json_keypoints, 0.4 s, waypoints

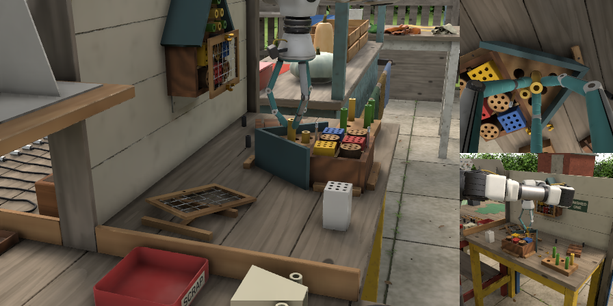R 488 -310 972, 3 -1 -100, 19 -98 1, 13, tips 0 -14 198, 12 7 199, -10 6 199. Base. Camera 738 821 1310, -9 -94 -34, -99 10 -2
{"arm": {"points": [483.9, -309.8, 1091.6, 484.4, -294.0, 971.5, 490.9, -326.8, 971.9], "thumb": [0.0, -13.8, 198.5], "index": [11.9, 7.0, 198.6], "middle": [-10.1, 6.1, 198.8]}, "base": [0.0, 0.0, 0.000]}

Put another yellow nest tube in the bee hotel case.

{"arm": {"points": [484.1, -309.9, 1078.1, 485.9, -300.8, 958.1, 489.8, -320.4, 958.3], "thumb": [0.0, -3.3, 195.2], "index": [-4.5, -2.7, 191.5], "middle": [5.3, -2.3, 192.0]}, "base": [0.0, 0.1, 0.000]}
